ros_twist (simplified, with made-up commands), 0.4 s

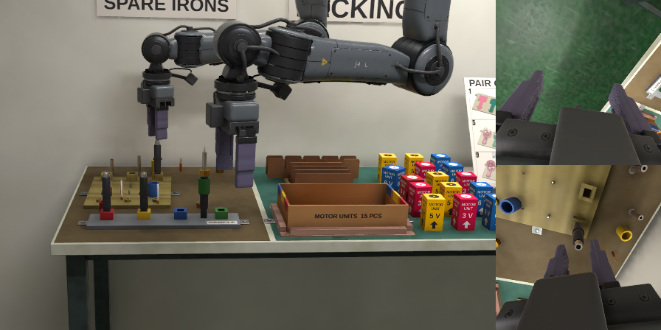R 381 -356 131, 0 0 -100, 21 -98 0, 32. L 383 253 205, 0 0 -100, 0 -100 0, 94. Base. Camera 736 1310 528, -32 -91 -27, -94 33 3

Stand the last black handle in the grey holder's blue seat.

right_twist: {linear: {x: 0.000, y: 0.000, z: -0.039}, angular: {x: 0.00, y: 0.00, z: 0.00}}
right_gripper: {position: 0.032}
left_twist: {linear: {x: 0.000, y: 0.000, z: 0.000}, angular: {x: 0.00, y: 0.00, z: 0.00}}
left_gripper: {position: 0.094}
cmd_vel: {linear: {x: 0.000, y: 0.000}, angular: {z: 0.000}}
